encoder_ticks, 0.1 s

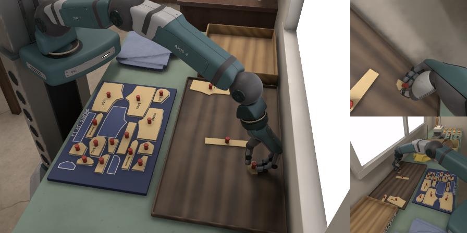R joints -7 65 46 45 -20, 782 90 27, -17 -23 -96, 89 38 -25, 16, tips 15 31 124, 24 62 125, 7 62 125. Torso joints 556. Base. Camera 1023 -493 738, -50 55 -67, 74 67 0
1970,2785,2574,2563,1819,16,15,31,124,24,62,125,7,62,125,556,0,0,2048

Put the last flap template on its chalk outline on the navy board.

1969,2786,2573,2563,1819,14,15,34,124,24,60,125,7,60,125,556,0,0,2048
